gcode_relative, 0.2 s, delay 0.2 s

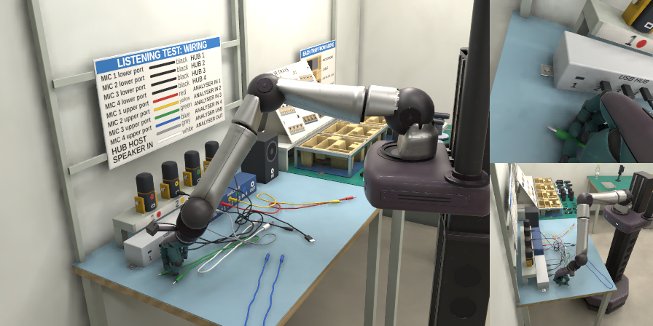R 646 188 -4, 8 17 -98, 70 -71 -7, 0, tips 19 37 105, 19 55 107, 7 44 71, -10 40 63, -21 39 57. Base. Camera 123 1210 729, 26 -90 -35, -96 -27 -4

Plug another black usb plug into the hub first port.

G91 G1 X0.1 Y-0.2 Z13.3 A0.0 B0.0 C0.0 S0.6
M100 (middle) 0.0 0.0 -2.0
M100 (ring) 0.0 -0.1 -1.4
M100 (little) 0.3 1.1 -1.2
